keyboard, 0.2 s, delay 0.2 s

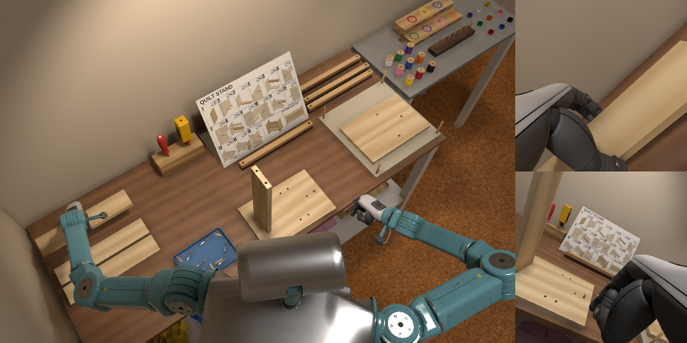R 286 1387 655, -36 92 13, -41 -28 87, 0, tips 21 44 80, 17 48 124, 6 44 74. L -636 1492 686, 0 100 0, 57 0 -82, 64, tips 15 -7 124, 21 -85 125, 4 -86 125. Base. Camera 2397, -2 86 51, 100 2 0

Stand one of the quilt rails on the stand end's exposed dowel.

L> d21 r16 w3 x15
